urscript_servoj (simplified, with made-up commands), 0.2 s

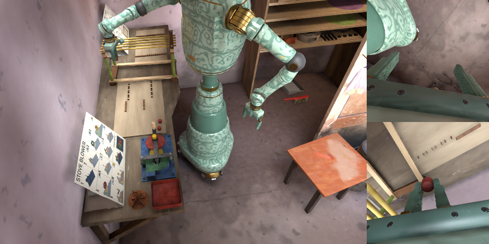R joints 39 56 -40 87 102 -114 104, 439 -419 1070, -3 1 -100, 73 68 -1, 23. L joints -44 54 -38 99 6 -34 70, -22 360 797, 6 -4 -100, 8 100 -4, 110. Torso joints 535. Base. Camera 952 1034 2020, -39 -56 -73, -79 61 -4
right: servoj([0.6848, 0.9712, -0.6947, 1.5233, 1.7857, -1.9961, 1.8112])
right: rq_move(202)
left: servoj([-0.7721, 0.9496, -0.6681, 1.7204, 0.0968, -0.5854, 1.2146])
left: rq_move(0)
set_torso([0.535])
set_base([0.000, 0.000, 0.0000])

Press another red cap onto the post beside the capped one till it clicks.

right: servoj([0.7571, 1.0138, -0.6770, 1.4329, 1.8494, -2.0436, 1.8101])
right: rq_move(225)
set_base([0.000, 0.000, 0.0001])
